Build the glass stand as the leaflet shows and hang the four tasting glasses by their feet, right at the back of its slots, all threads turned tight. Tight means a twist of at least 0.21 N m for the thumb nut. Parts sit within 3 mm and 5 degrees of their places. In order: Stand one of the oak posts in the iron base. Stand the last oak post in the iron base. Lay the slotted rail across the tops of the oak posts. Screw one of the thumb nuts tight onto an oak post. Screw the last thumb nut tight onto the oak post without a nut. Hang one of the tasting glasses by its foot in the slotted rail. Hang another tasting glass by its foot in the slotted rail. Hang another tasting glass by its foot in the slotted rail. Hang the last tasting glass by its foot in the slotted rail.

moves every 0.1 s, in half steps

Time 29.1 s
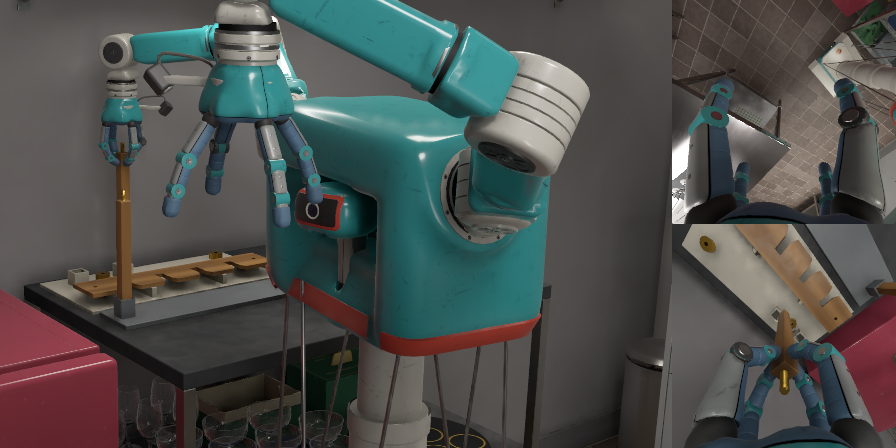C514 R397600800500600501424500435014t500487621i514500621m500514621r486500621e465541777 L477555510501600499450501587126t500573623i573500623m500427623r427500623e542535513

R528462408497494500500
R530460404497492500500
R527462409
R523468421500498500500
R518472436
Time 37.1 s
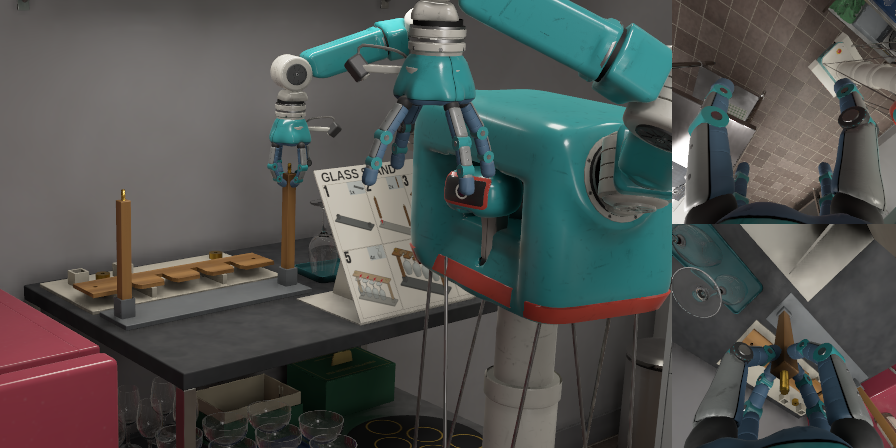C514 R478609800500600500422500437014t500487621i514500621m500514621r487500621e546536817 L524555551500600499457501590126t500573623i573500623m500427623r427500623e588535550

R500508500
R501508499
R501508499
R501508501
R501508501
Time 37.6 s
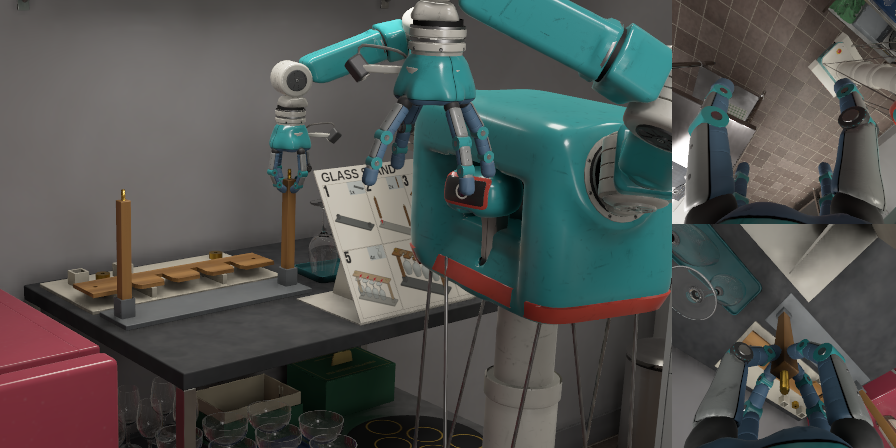C514 R478612800500600500422500437014t500487621i514500621m500514621r487500621e545536817 L524555551500600499457501590126t500573623i573500623m500427623r427500623e588535550

R500508500t500516491i475501483m501475483r526501481e499508504
R501498501e500500500
R501496501
hold
hold
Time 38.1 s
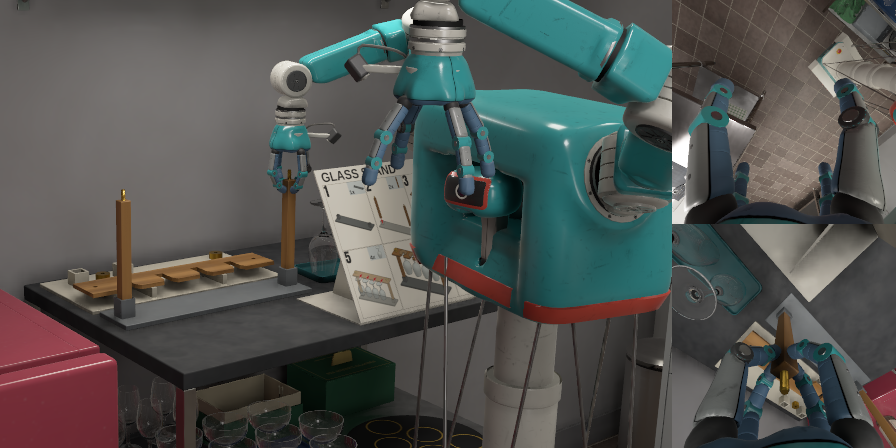C514 R478612800500600500422500437014t500487621i514500621m500514621r487500621e545536817 L524555551500600499457501590126t500573623i573500623m500427623r427500623e588535550

hold
Ri475501483m501475483r526501481
Rt500514492i479501488m501478487r521501487
Rt500505498i490501496m501485492r510501496
Rt500484506i522501507m501510505r478501507
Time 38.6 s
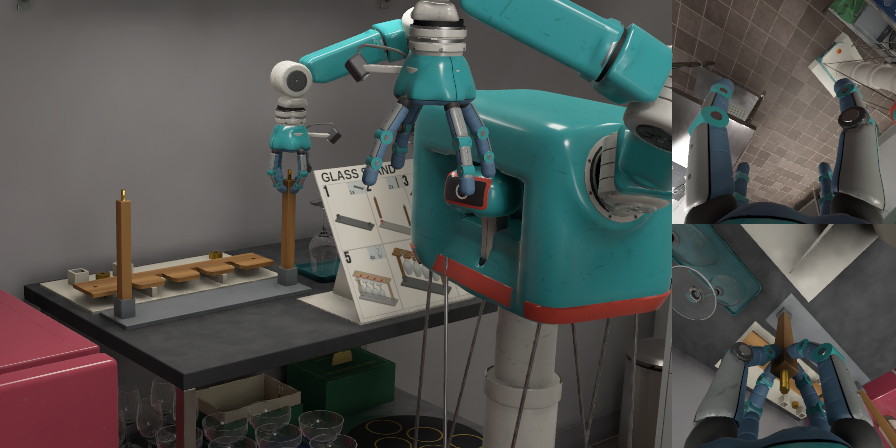C514 R478612800500600500422500437014t500486621i514500621m500514621r486500621e545536817 L524555551500600499457501590126t500573623i573500623m500427623r427500623e588535550

Rt500460507i558500502m500537507r442500502
Rt500447502i574500491m500555503r426500491
Rt500460499m500549499
Rt500475494m500532494
Rt500489496i511500493r487500492
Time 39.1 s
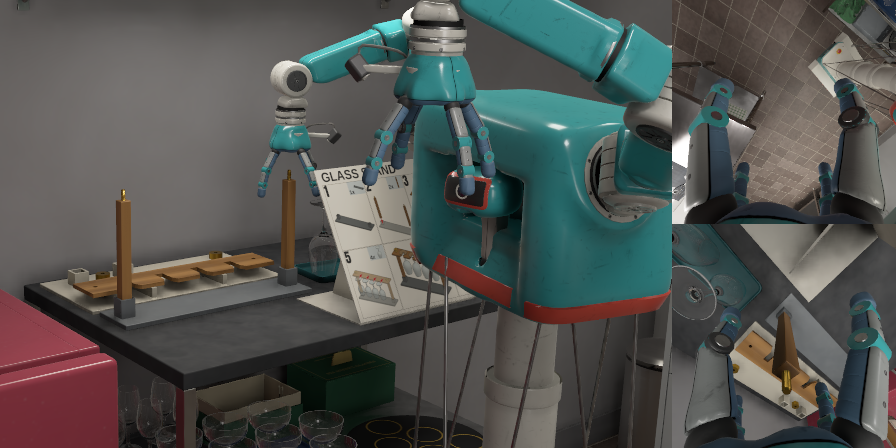C514 R478612800500600500422500437124t500432625i587500615m500569625r414500616e545536817 L524555551500600499457501590126t500573623i573500623m500427623r427500623e588535550

Rt500493497i510500493r491500494
Rt500497499r493500495
Ri507500495m500501500r494500496
Rr496500497
hold
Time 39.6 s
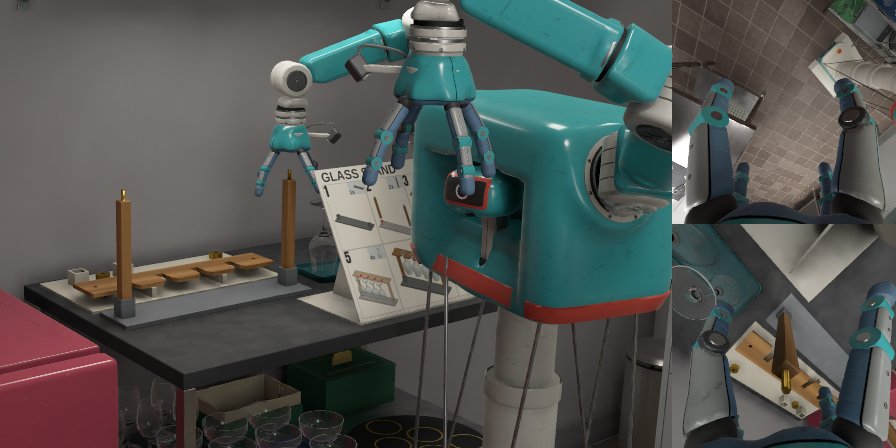C514 R478612800500600500422500437126t500427623i596500609m500573623r404500609e545536817 L524555551500600499457501590126t500573623i573500623m500427623r427500623e589535550

hold
hold
hold
hold
hold
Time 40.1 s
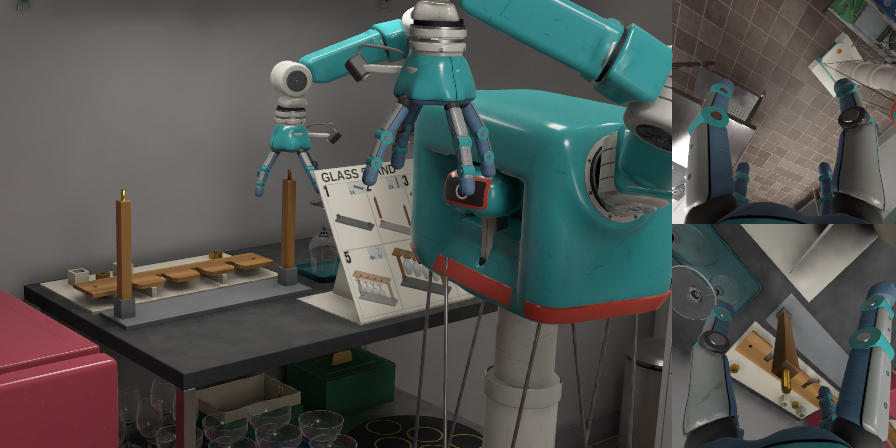C514 R478612800500600500422500437126t500427623i596500609m500573623r404500608e545536817 L524555551500600499457501590126t500573623i573500623m500427623r427500623e589535550

hold
hold
hold
hold
R500480500500508500500
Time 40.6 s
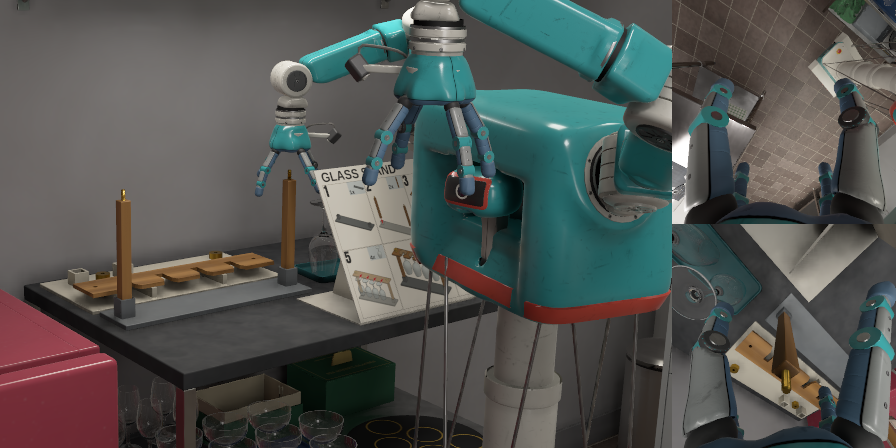C514 R478612800500600500422500437126t500427623i596500609m500573623r404500608e545536817 L524555551500600499457501590126t500573623i573500623m500427623r427500623e589535550

R500460500500518500500t500505500m500495500
R500442500500534500500t500512500m500488500
R499432501500548500500t500512500
R492438500500560500500t500510499m500490499
R482452499501568499500t500502501m500498501
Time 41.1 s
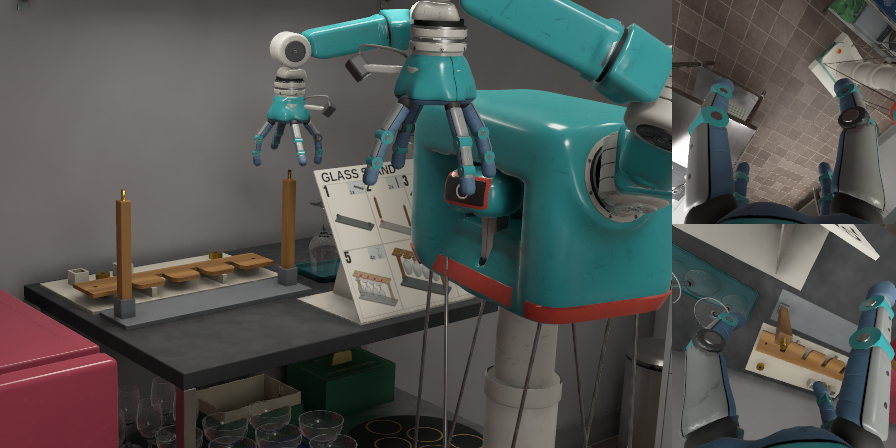C514 R477596800499600500403499474106t500441623i596500609m500560623r404500608e548533815 L524555551500600499457501590126t500573623i573500623m500427623r427500623e589535550

R467476499501574499500t500507502i499500501m500486502r502500502
R455502498500576500500t500499500i501500499m500497500r501500500
R441528495500576500500t500500499m500498499
R425548494500578500500t500500498i501500499r499500499
R414562494500574500500t500507500i499500500m500490500r499500499
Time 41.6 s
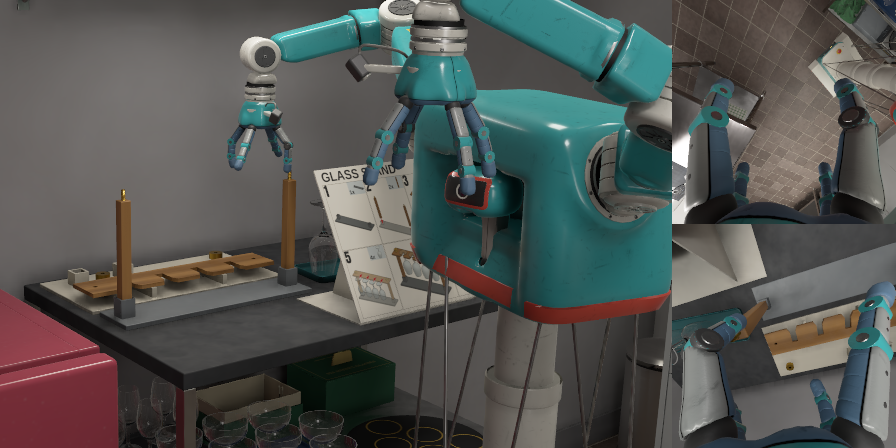C514 R461602799500600500410500543100t500442623i595500609m500556624r407500611e532533815 L524555551500600499457501590126t500573623i573500623m500427623r427500623e589535550

R408568494501568501500t500502500i501500499m500501500r497500497
R404570493501562501500i502500498r497500497
R404570493501552501500m500506499
R407570493501532501500r498500498
R411570494
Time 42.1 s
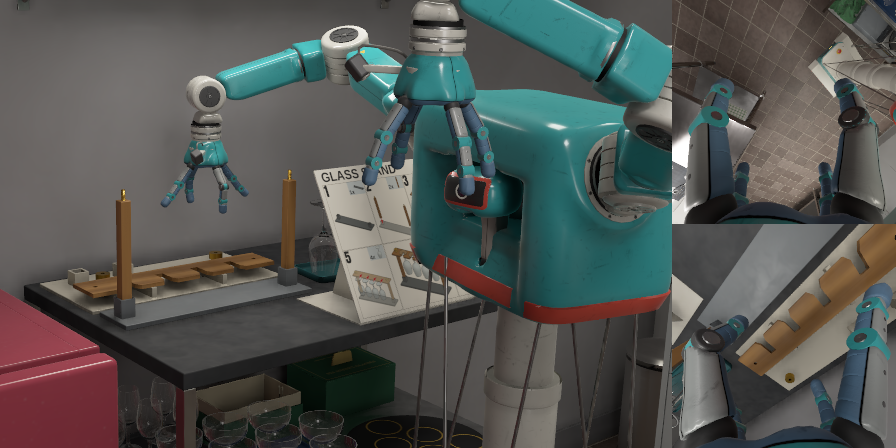C514 R435622797500600500437500578099t500444623i594500610m500556623r407500612e506548812 L524555551500600499457501590126t500573623i573500623m500427623r427500623e589535550

R426570496
R448570497r498500498
R469564498r498500498e461536479
R483554500r498500498
R492538500r498500498
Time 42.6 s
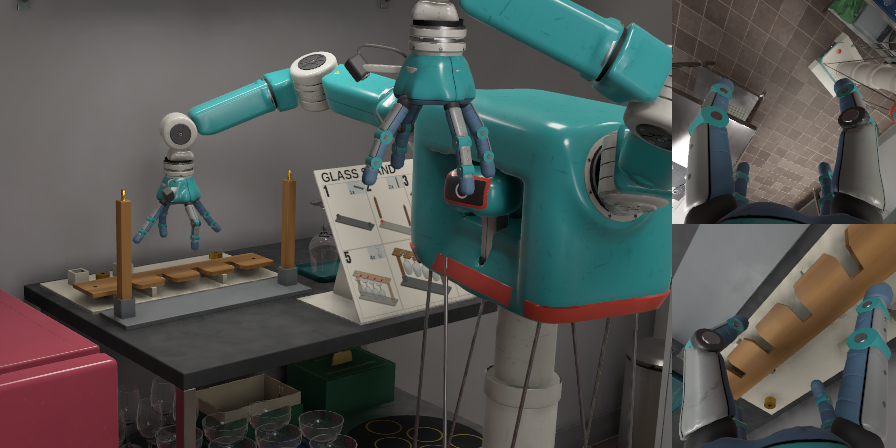C514 R424639796500600500437500578100t500444623i594500610m500557623r409500613e492560806 L524555551500600499457501590126t500573623i573500623m500427623r427500623e589535550

R500528500
R501514501r496500497
hold
Rr496500497
Rr497500497
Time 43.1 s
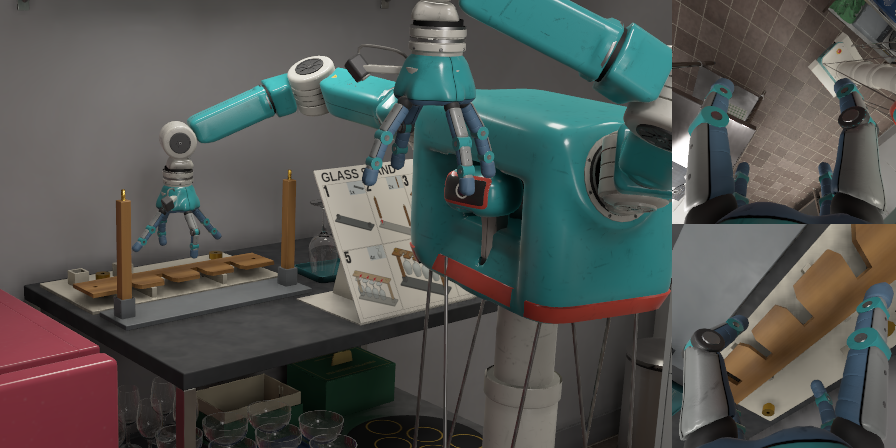C514 R424642796500600500437500578100t500444623i595500610m500557623r407500611e491562806 L524555551500600499457501590126t500573623i573500623m500427623r427500623e589535550

Rr497500497
Rr497500497
Rr498500498
hold
R503498500t500504500m500496500r497500497
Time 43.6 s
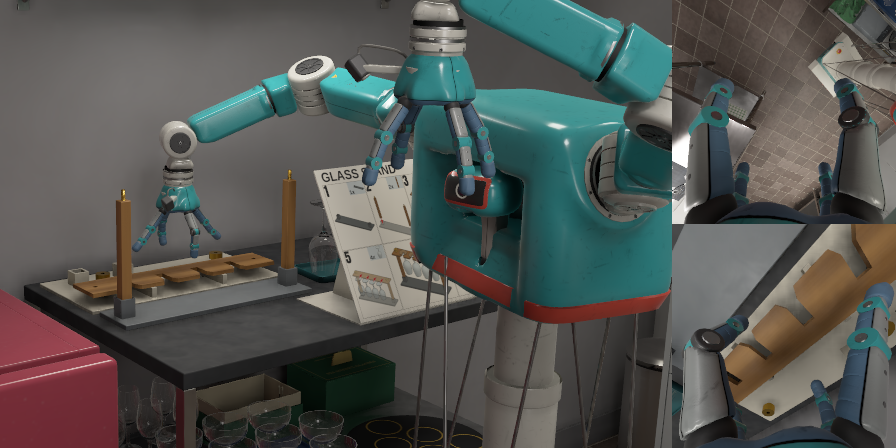C514 R424642796500600500437500578100t500444623i595500610m500557623r408500612e491562806 L524555551500600499457501590126t500573623i573500623m500427623r427500623e589535550

R501508499t500507500i501500499m500489501r497500497
R501520499497500500500t500503500m500497500r496500496
R501532496t500508500m500487500r497500497
R501540496500500500500t500518498i498500501m500474496r499500499
R501538496t500498500i503500497m500503500r494500495
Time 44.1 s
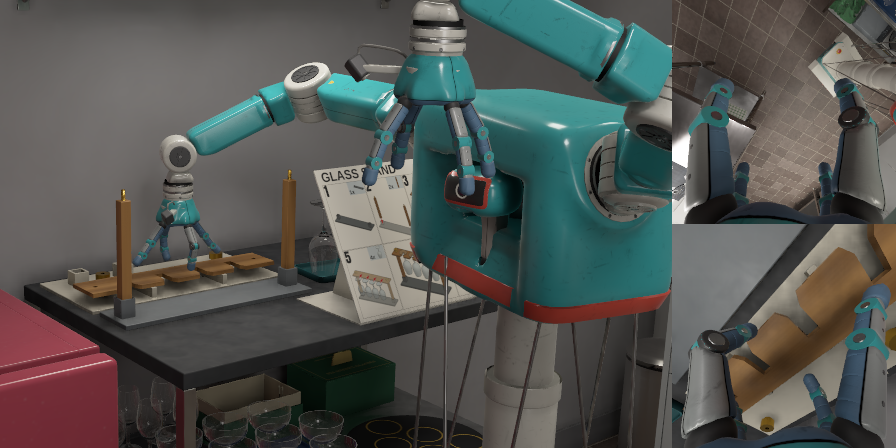C514 R424650795500600500437500578065t500458623i593500612m500537622r409500613e489566805 L524555551500600499457501590126t500573623i573500623m500427623r427500623e589535550

R501534499t500493500i503500497
R500524500r494500495
R503520500t500506500m500496501r498500498
R501520501t500512500i503500497m500495501
R501520501t500512500
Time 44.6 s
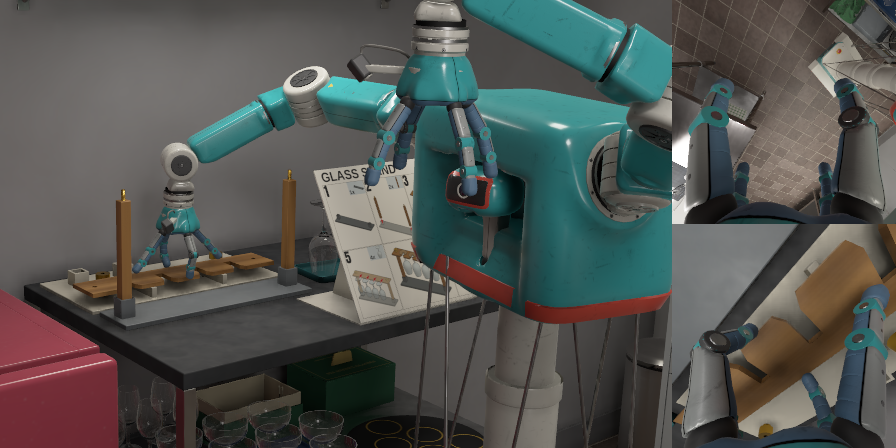C514 R424653795498600501437498578071t500455624i593500611m500539622r404500609e488568804 L525555551500600499457501590126t500573623i573500623m500427623r427500623e589535550

Rt500501499m500496501
Rt500504499i502500498m500491500r502500502
Rt500505499i501500499m500490500r503500503
Rr504500503
Rr502500501
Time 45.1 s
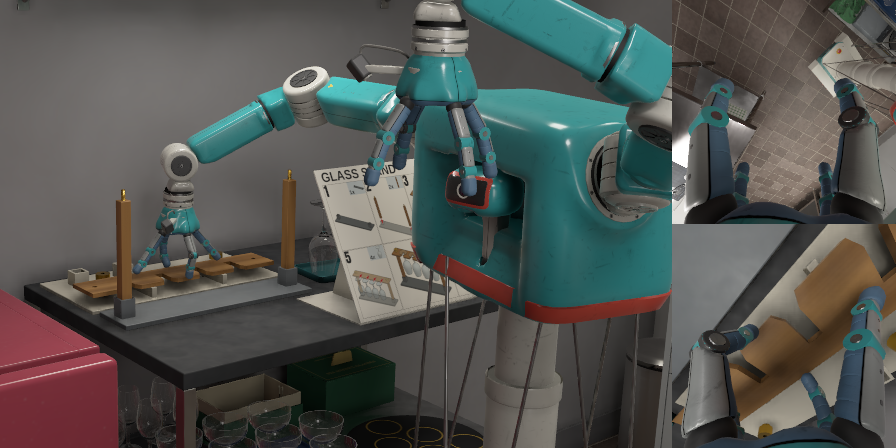C514 R423653795498600501437497578069t500456623i592500613m500538621r406500611e488568804 L525555551500600499457501590126t500573623i573500623m500427623r427500623e589535550

hold
R506514497i502500498r501500501
R506498497
R503476497
R500438500496500496500t500506499i502500498m500491499r502500502
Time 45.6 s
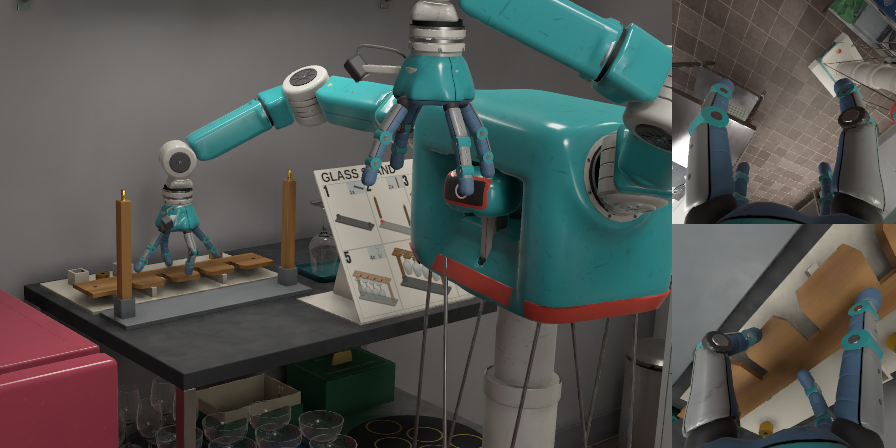C514 R424650795500600500437500578056t500461623i590500614m500531621r408500612e489567804 L524555551501600499457501590126t500573623i573500623m500427623r427500623e589535550

R497406497t500503501m500505502r496500496
R491396489
R488418483t500500501i504500497
R493458490
Ri505500496
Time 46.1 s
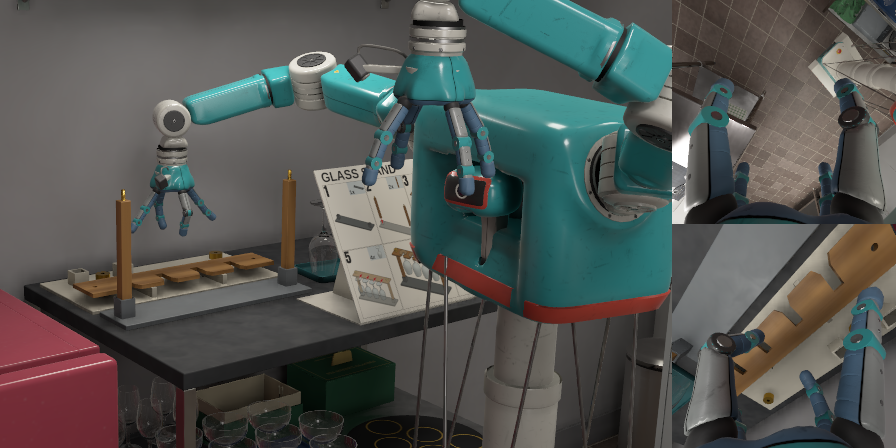C514 R422632792501600499437501578059t500463623i591500613m500536623r408500612e490560805 L524555551500600499457501590126t500573623i573500623m500427623r427500623e589535550

R501498501
R501498501t500499500i503500497m500501500
R504506504t500491500i503500497m500510500
R510518510501500501500t500483500i503500497m500518500
R513528513t500481500i502500498m500520500
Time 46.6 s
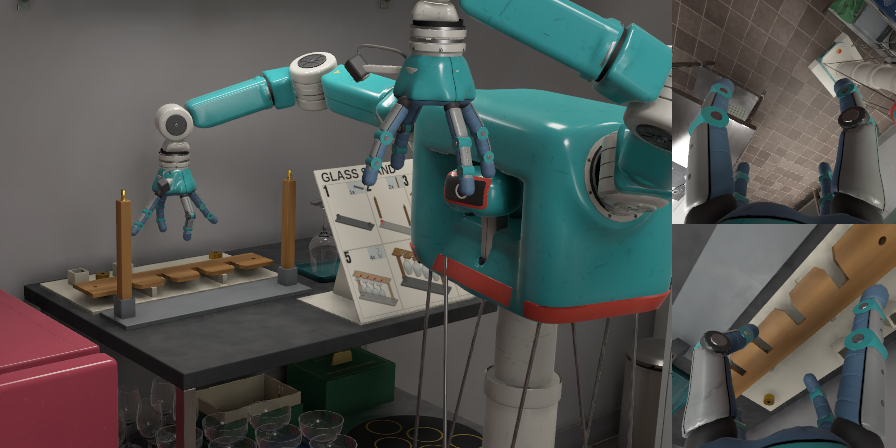C514 R423634793500600499437501578074t500456624i593500612m500543624r408500612e491560806 L524555551500600499457501590126t500573623i573500623m500427623r427500623e589535550

R511534511501500501500
R507534507
R503528503i502500498
R501516501i502500498
hold
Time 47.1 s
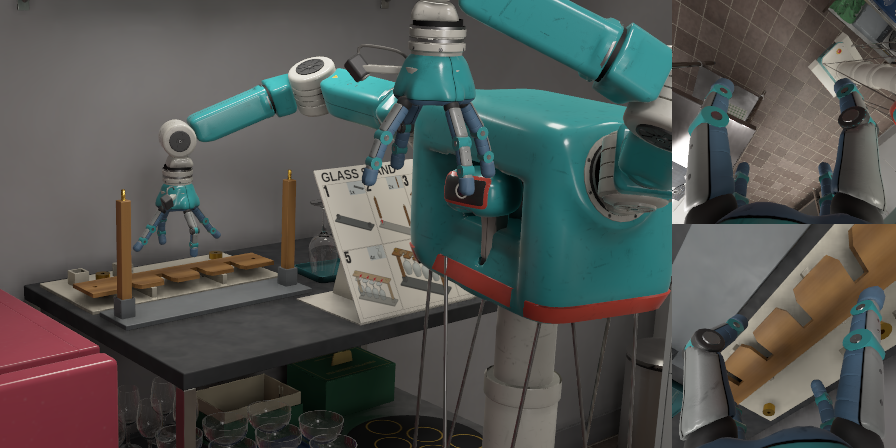C514 R424642795500600500437500578101t500443624i591500613m500557624r408500612e491563806 L524555551500600499457501590126t500573623i573500623m500427623r427500623e589535550

Ri502500498
hold
Ri503500497
hold
hold
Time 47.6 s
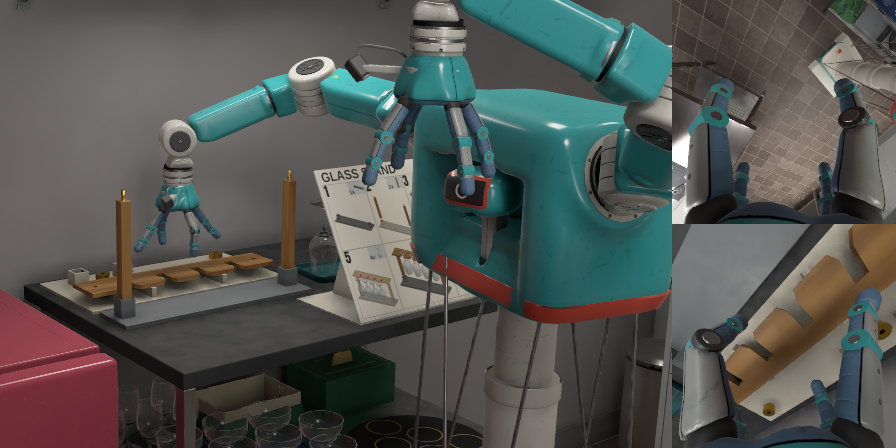C514 R424642795500600500437500578101t500443623i590500614m500557624r408500612e491563806 L524555551500600499457501590126t500573623i573500623m500427623r427500623e589535550

R501504501t500501500i506500494m500499500
R501514501t500507500i506500495m500491500r497500497
R503526500t500501500i506500495m500499500r496500496
R501532499t500508500i504500497m500490500r497500497
R500534500t500498500i503500497m500503500
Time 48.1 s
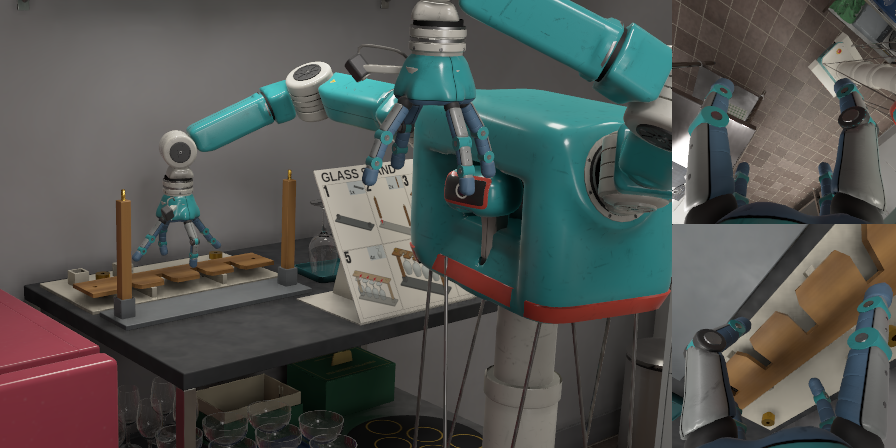C514 R424648795500600500437500578090t500448624i595500610m500551624r408500612e490565805 L524555551500600499457501590126t500573623i573500623m500427623r427500623e589535550

R500532500i502500498
R501528501
R501522501
R501518499
R503512500
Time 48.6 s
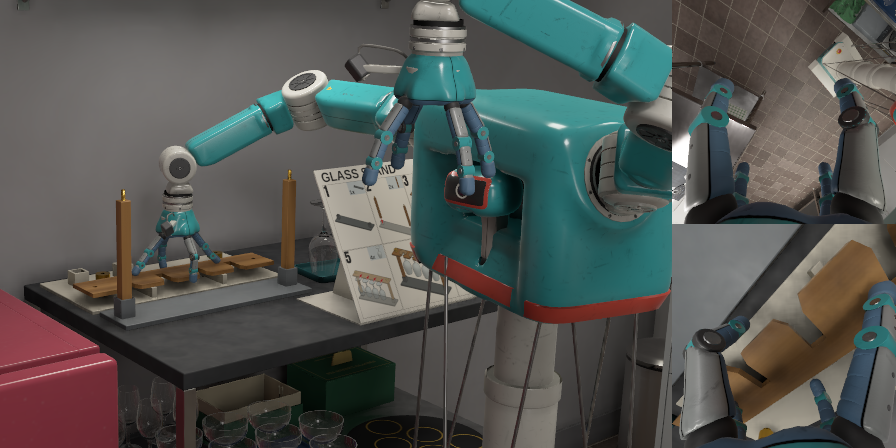C514 R424655795500600500437500578097t500445624i596500609m500555624r408500612e488569804 L524555551500600499457501590126t500573623i573500623m500427623r427500623e589535550

R501504501
hold
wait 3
Rt500505500m500497500r495500496
Rt500513500m500489500
hold
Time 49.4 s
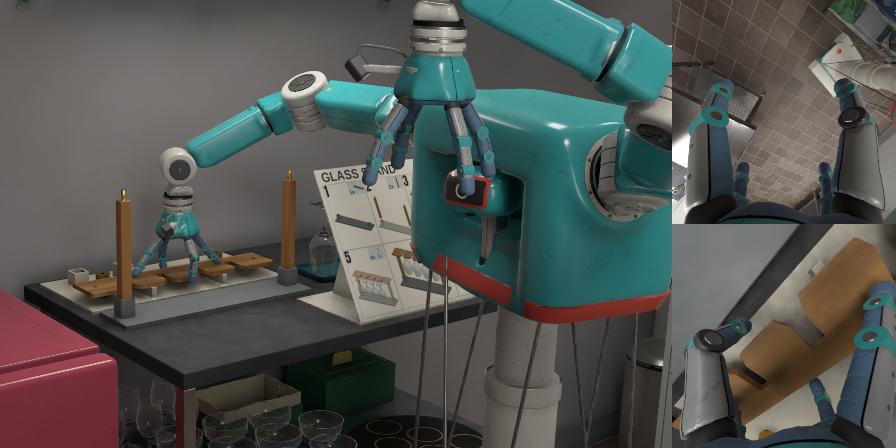C514 R424655795500600500437500578094t500447624i596500609m500554624r407500612e488570804 L524555551500600499457501590126t500573623i573500623m500427623r427500623e589535550

Rm500489500
Rm500489499
Rt500497500m500492499
Rt500510498i496500503m500476495r502500502
Rt500524494i495500504m500464488r505500504
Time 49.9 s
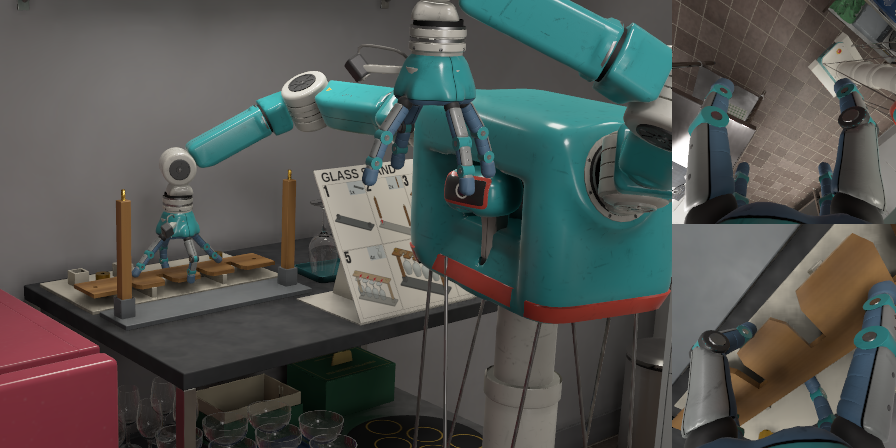C514 R424655795500600500437500578077t500454624i596500609m500544623r404500609e488570804 L524555551500600499457501590126t500573623i573500623m500427623r427500623e589535550

Rt500529492i495500504m500463486r507500506
Rt500533490i495500504m500459483
Ri495500504m500458483r505500504
Rt500532490i495500504r506500504
Ri494500504
hold
Rt500531490r506500504
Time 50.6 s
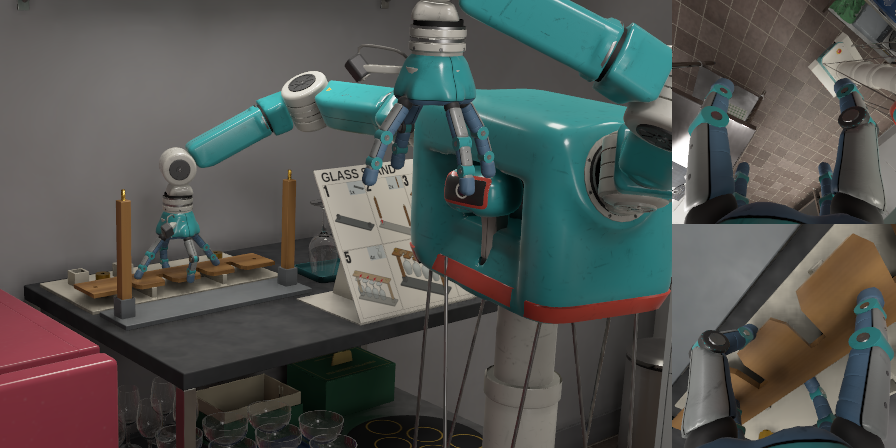C514 R424655795500600500437500578073t500456623i590500614m500542623r410500614e488570804 L524555551500600499457501590126t500573623i573500623m500427623r427500623e589535550

R501488501
R501468501
R500442500
R501414499
R497400492
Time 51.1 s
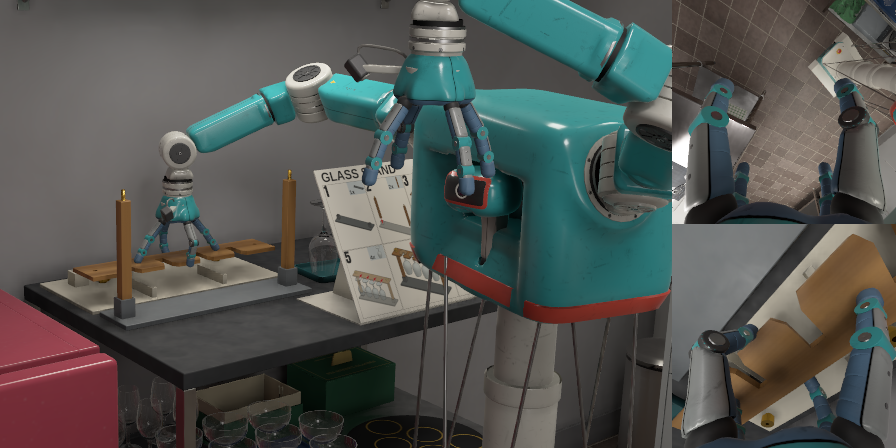C514 R424645795500600500437500578073t500456623i589500614m500542623r411500614e490564806 L524555551500600499457501590126t500573623i573500623m500427623r427500623e589535550

R490396482
R480402466
R468408450
R459414436e463490464
R455416426
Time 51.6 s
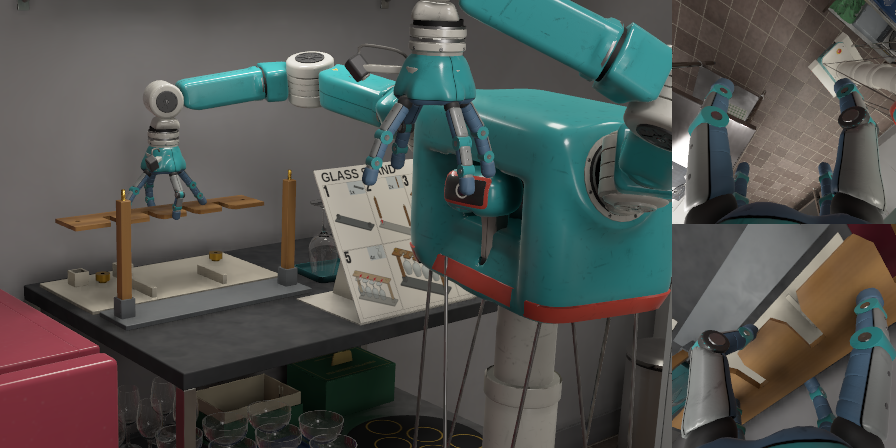C514 R417620784500600500437500578073t500456623i589500614m500543623r411500615e487559802 L524555551500600499457501590126t500573623i573500623m500427623r427500623e589535549

R455420423
R459428430
R465438441
R471448452
R478460462
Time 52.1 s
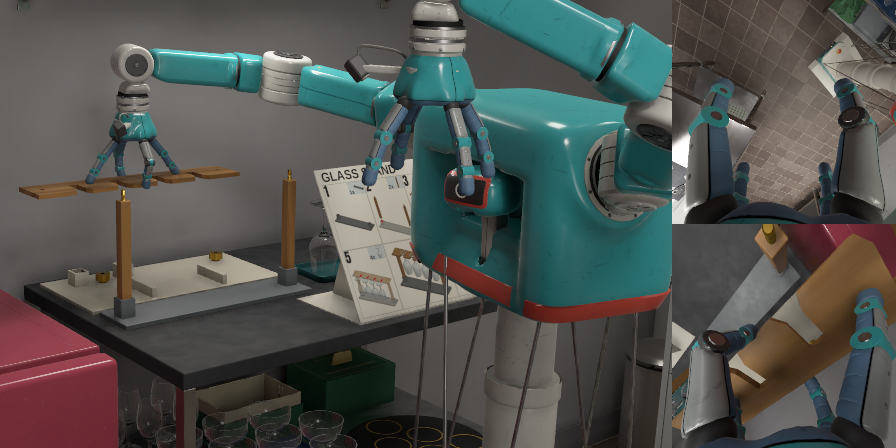C514 R407603768500600500437501578073t500456623i589500614m500542623r411500615e475557787 L524555551500600499457501590126t500573623i573500623m500427623r427500623e589535549

R484470473
R493480485
hold
hold
R501496501
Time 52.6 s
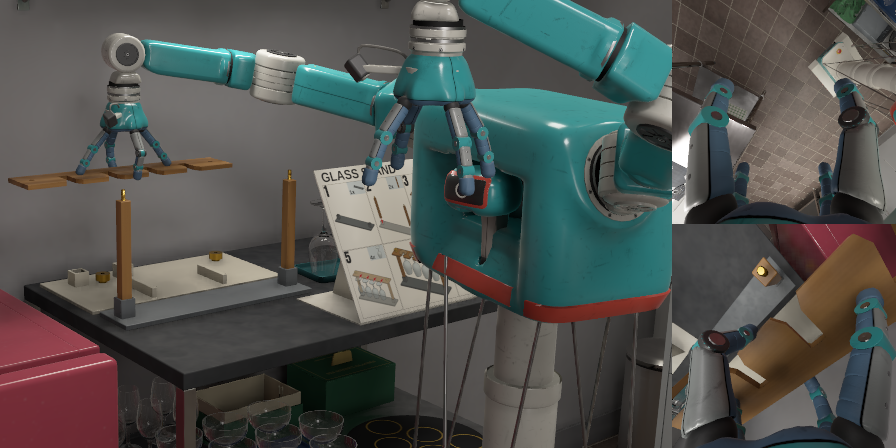C514 R404598763500600500437501578073t500456623i589500614m500543623r411500615e473556783 L524555551500600499457501590126t500573623i573500623m500427623r427500623e589535549

R501496501
hold
hold
hold
hold
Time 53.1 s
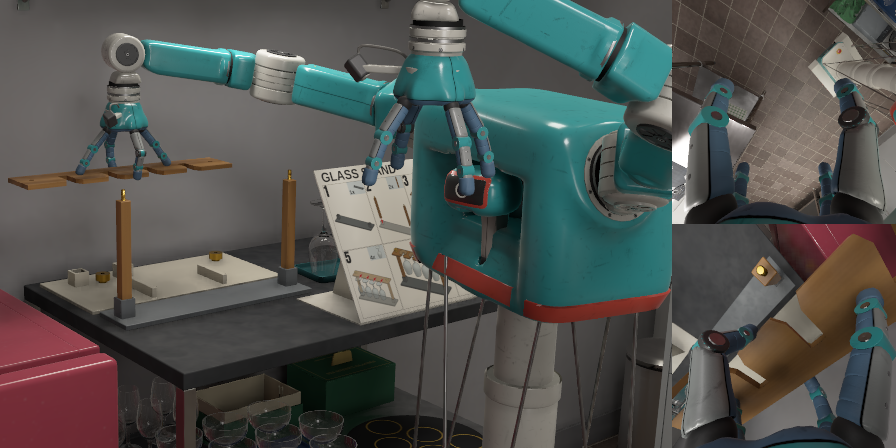C514 R404598763500600499437501578073t500456623i589500614m500543623r411500615e473556783 L524555551500600499457501590126t500573623i573500623m500427623r427500623e589535549

R518496504503500503500
R535496506
R558496512501502501500
R575496514
R587496517
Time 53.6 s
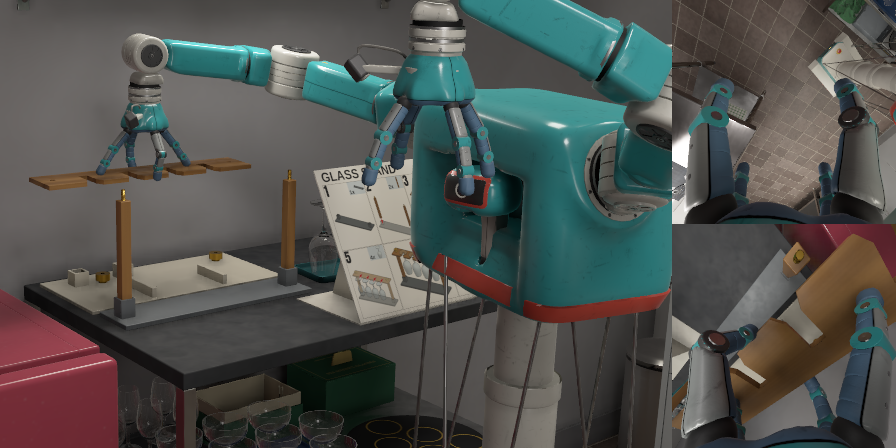C514 R415599765499600502438498578073t500456623i589500614m500542623r411500615e481554794 L524555551501600499457501590126t500573623i573500623m500427623r427500623e589535549

R591496516
R588496516
R581498514
R567498512
R554500510500500497500
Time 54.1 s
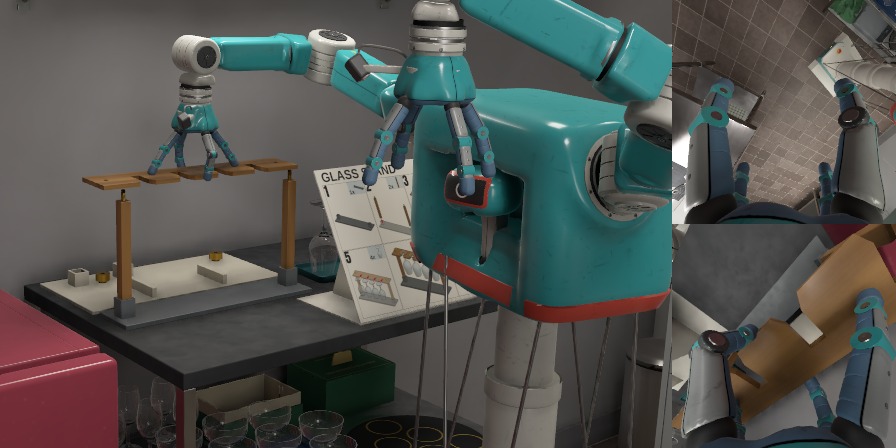C514 R437599769498600502438498578073t500456623i589500614m500542623r411500615e498548808 L524555551501600499457501590126t500573623i573500623m500427623r427500623e589535549

R540500508
R528500505
R516498504
hold
hold
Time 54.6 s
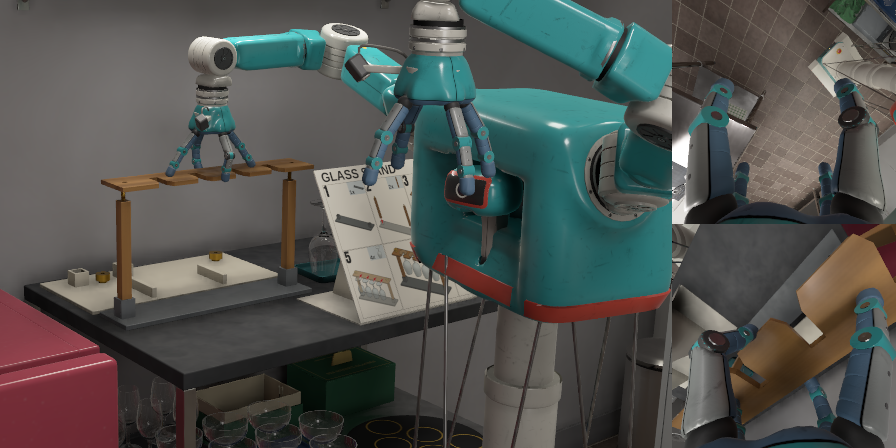C514 R443599770499600502438498578073t500456623i589500614m500542623r411500615e503546810 L524555551500600499457501590126t500573623i573500623m500427623r427500623e589535549

hold
R500498500
R500502500
R501506501500498500500
R503508500
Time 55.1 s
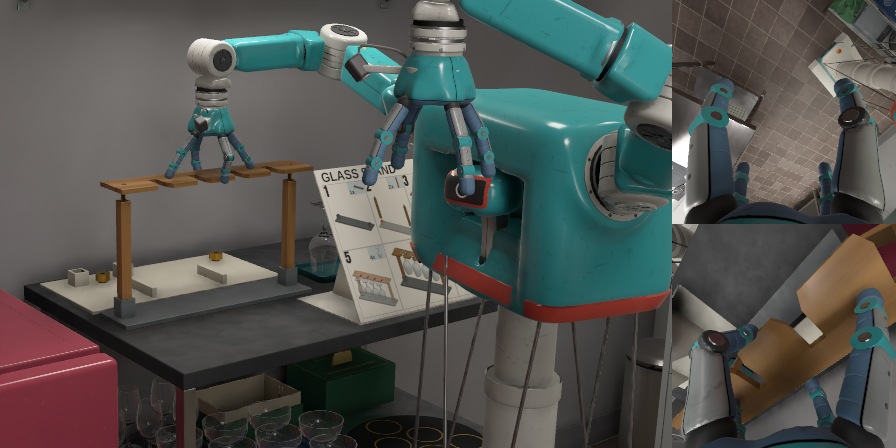C514 R443600770500600502437498578073t500456623i589500614m500542623r411500615e502546810 L524555551500600499457501590126t500573623i573500623m500427623r427500623e589535549

R503508500
R501508501
R501508501m500457482r506500504
R501510501
R501512501
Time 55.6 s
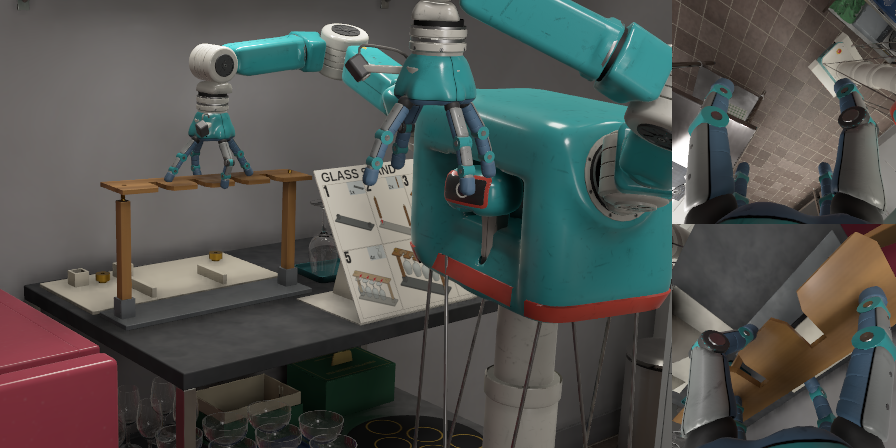C514 R442603770498600501437498578073t500456623i591500612m500543623r414500617e503546810 L524555551500600499457501590126t500573623i573500623m500427623r427500623e589535549

R503512500
R501496501500500500500
R501496501501500496500
hold
hold
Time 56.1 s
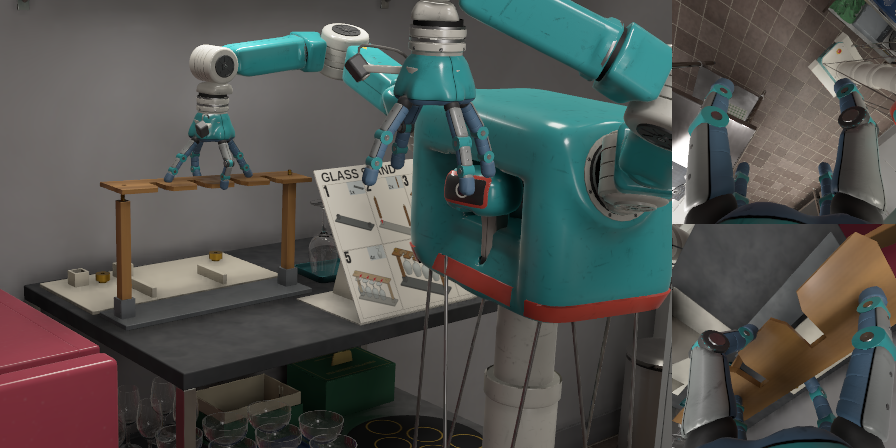C514 R442603770497600500437499578073t500456623i591500613m500543623r414500617e503546811 L524555551500600499457501590126t500573623i573500623m500427623r427500623e589535549

hold
hold
R501500501503500497500
R506500503506500494500
R510500504507500490500
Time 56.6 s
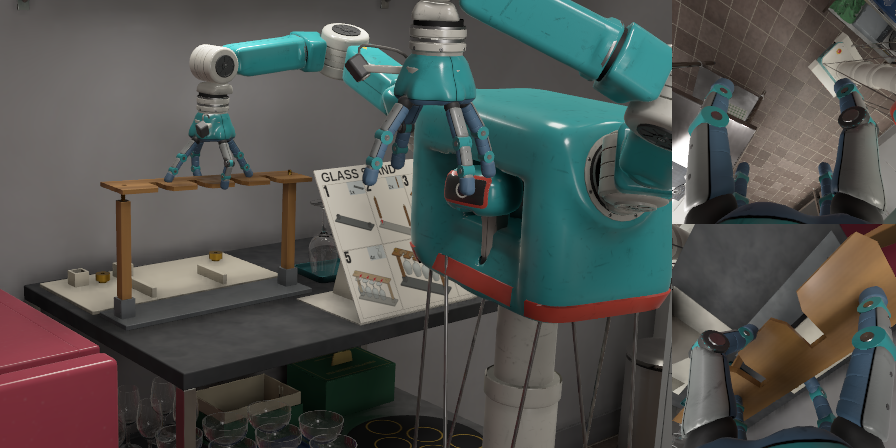C514 R443603770498600501437498578073t500456623i591500612m500543623r415500617e503546811 L524555551500600499457501590126t500573623i573500623m500427623r427500623e589535549

R509500508
R504502513i495500504
R497504511506500494500
R493502507
R490502502
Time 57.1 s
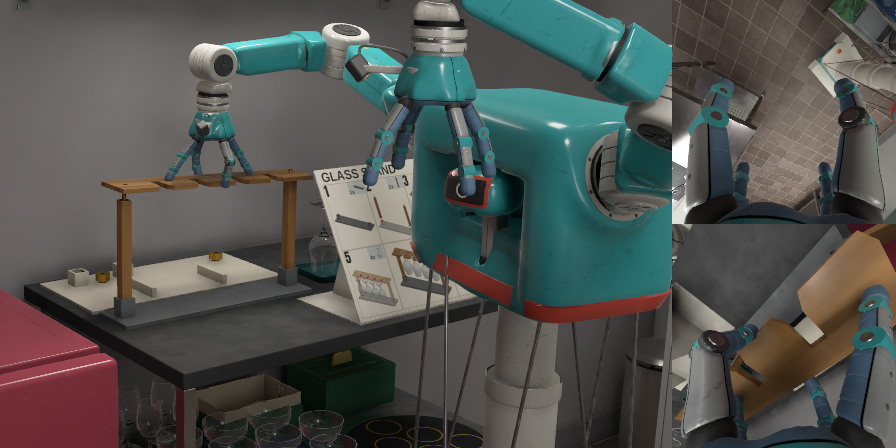C514 R443602771499600501437498578073t500456623i592500612m500543623r415500618e503546811 L524555551500600499457501590126t500573623i573500623m500427623r427500623e589535549

R490502496
R493502493
R497502492
R501502490
R505502489
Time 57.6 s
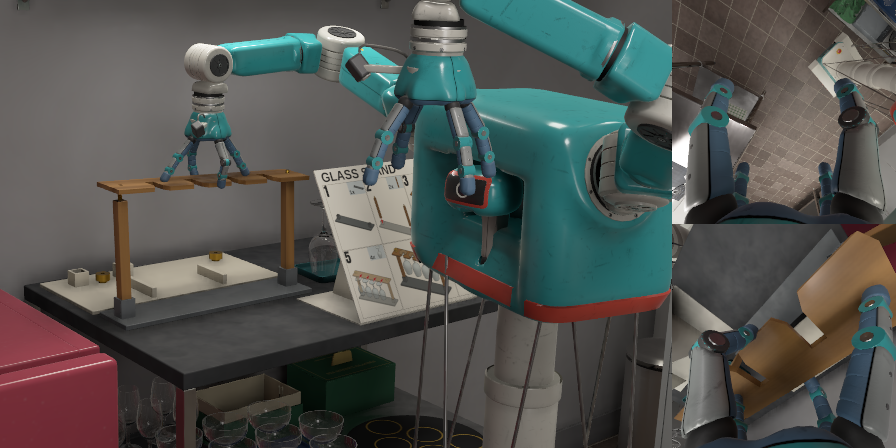C514 R441602769499600501438498578073t500456623i593500611m500543623r416500618e501547810 L524555551500600499457501590126t500573623i573500623m500427623r427500623e589535549

R508502491
R511502494
R513502498
R514502503
R514500505
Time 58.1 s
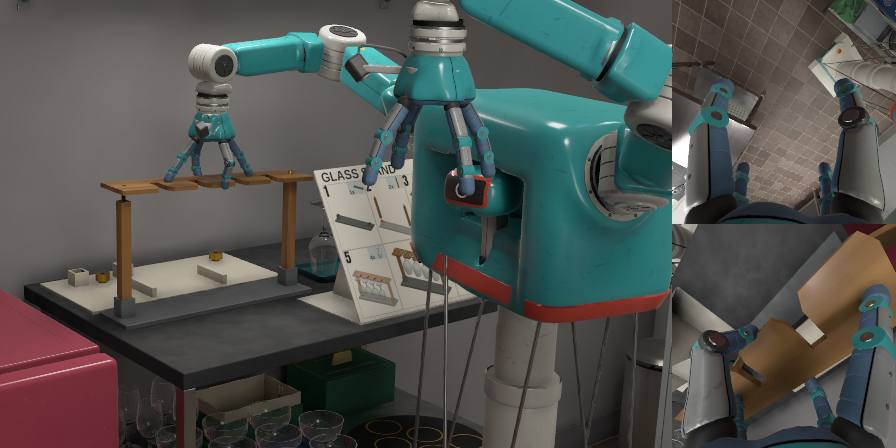C514 R443602768499600502437498578073t500456623i593500611m500543623r416500618e502546810 L524555551500600499457501590126t500573623i573500623m500427623r427500623e589535549

R513500510
R507502513
R503502514
R497502514
R493502513
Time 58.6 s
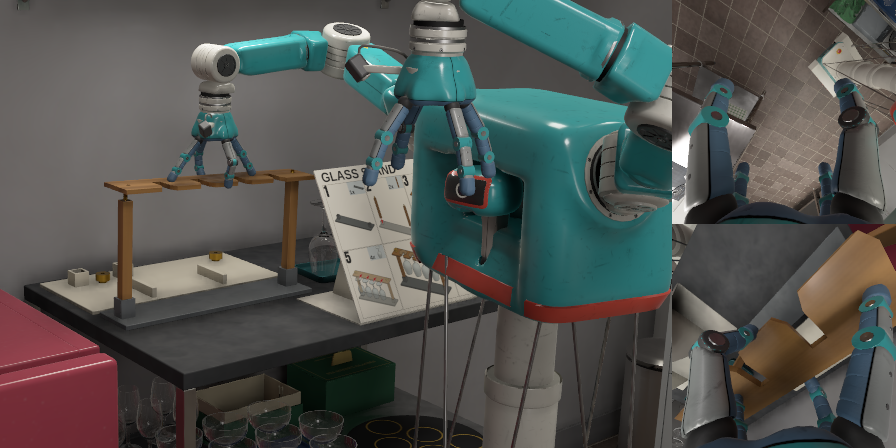C514 R444602770499600502437498578073t500456623i593500611m500543623r416500618e504546811 L524555551500600499457501590126t500573623i573500623m500427623r427500623e589535549

R494502506
R497502494
R498502490
hold
R501500501
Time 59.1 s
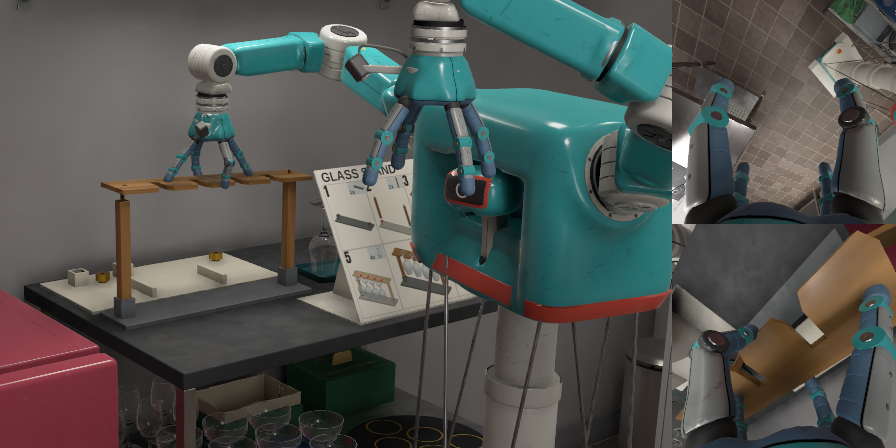C514 R443602770499600502437498578073t500456623i593500611m500543623r416500618e502546810 L524555551500600499457501590126t500573623i573500623m500427623r427500623e589535549

hold
hold
hold
R501506501
R501512501504502493500
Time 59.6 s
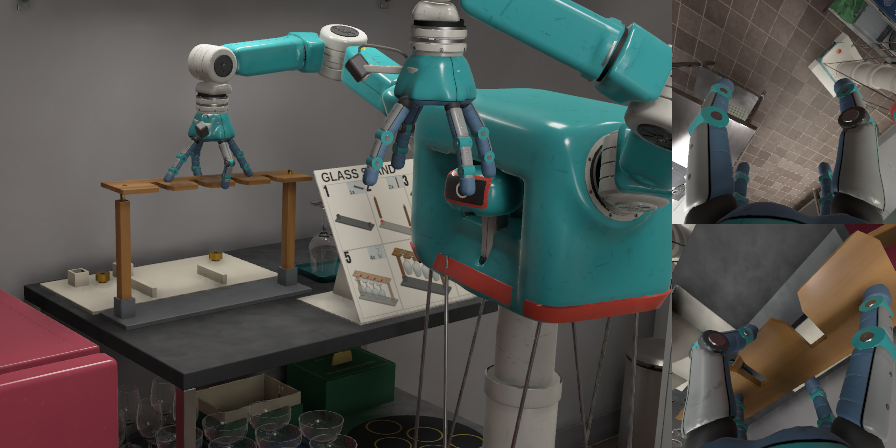C514 R443603770499600501437498578073t500456623i593500611m500543623r416500618e502546810 L524555551500600499457501590126t500573623i573500623m500427623r427500623e589535549

R501514504
R501516504t500530491i495500504
R500498500500500500500
hold
hold
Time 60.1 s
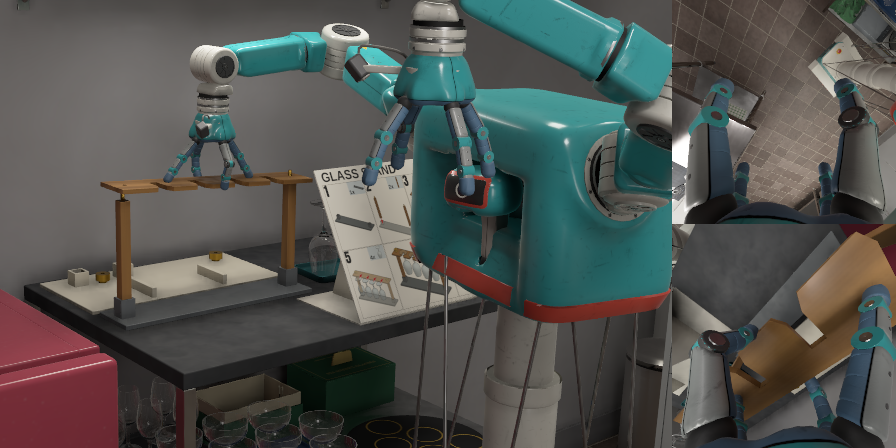C514 R443603770498600500438499578073t500456623i593500611m500543623r415500618e503546811 L524555551500600499457501590126t500573623i573500623m500427623r427500623e589535549

Ri495500504
R500498500503500497500
hold
R503498503
R510498504503500494500
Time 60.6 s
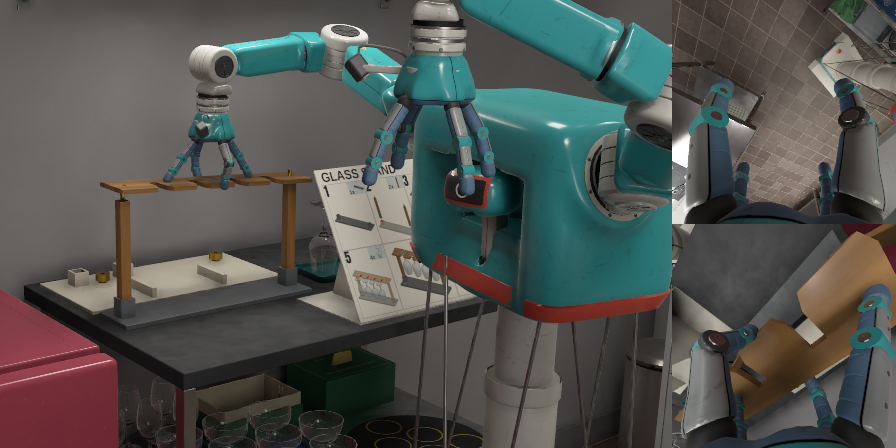C514 R443603770498600500438499578073t500456623i593500611m500543623r416500618e503546810 L524555551500600499457501590126t500573623i573500623m500427623r427500623e589535549

R511500508504500493500
R504500513
R497502514
R492502511
R489502506
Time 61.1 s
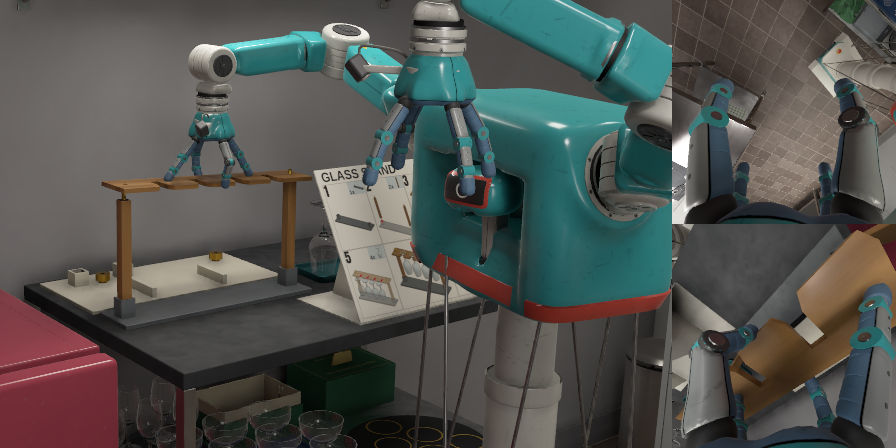C514 R443603772500600501437499578073t500456623i594500611m500543623r416500618e504546811 L524555551500600499457501590126t500573623i573500623m500427623r427500623e589535549

R487502499
R487498490
R491496486
R497498486
R504500487
